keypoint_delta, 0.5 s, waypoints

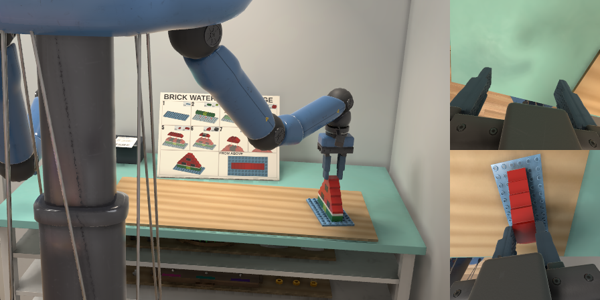R 343 634 1744, 0 100 0, 99 0 12, 31. L -484 654 1748, 0 100 0, 100 0 4, 94. Base. Camera 767, 1 31 95, 100 -4 0

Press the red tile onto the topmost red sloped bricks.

R501503500529499504468500497 L502500502500501499500500499 B500500500
